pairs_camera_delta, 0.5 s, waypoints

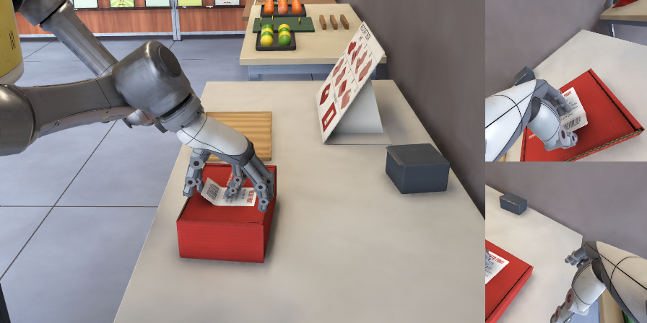R -26 48 886, -2 83 56, 99 10 -11, 104, tips 9 -10 133, 25 109 136, 6 113 135, -11 113 132. L -51 56 1117, -7 89 44, -100 -9 1, 41, tips 13 -17 134, 24 -74 134, 6 -77 135, -11 -79 131. Base. Camera 627, -3 -90 -43

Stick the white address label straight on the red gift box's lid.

R: position x=+0 y=+0 z=+0 rotation rx=+0.0 ry=-0.1 rz=+0.1 grip=-1 thumb thumb_x=+0 thumb_y=-1 thumb_z=+0 index index_x=+0 index_y=+4 index_z=-1 middle middle_x=+0 middle_y=+0 middle_z=+1 ring ring_x=+0 ring_y=-1 ring_z=+0 | L: position x=-7 y=+2 z=+2 rotation rx=+0.1 ry=-0.1 rz=+0.0 grip=+21 thumb thumb_x=-1 thumb_y=+4 thumb_z=+0 index index_x=+1 index_y=-24 index_z=+1 middle middle_x=+1 middle_y=-16 middle_z=+1 ring ring_x=+0 ring_y=-10 ring_z=+0 | base forward=+0 left=+0 turn_left=+0.0
